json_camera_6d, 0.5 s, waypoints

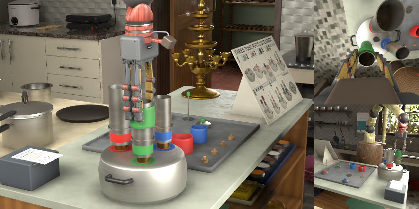R -36 10 1249, 3 96 27, 51 -24 83, 58. Base. Camera 571, -1 -96 -26
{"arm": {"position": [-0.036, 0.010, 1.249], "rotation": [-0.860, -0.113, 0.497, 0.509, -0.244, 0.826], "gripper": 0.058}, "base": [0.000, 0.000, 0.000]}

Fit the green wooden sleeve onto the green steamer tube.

{"arm": {"position": [-0.036, 0.039, 1.257], "rotation": [-0.861, -0.116, 0.495, 0.508, -0.230, 0.830], "gripper": 0.053}, "base": [0.000, 0.000, 0.001]}
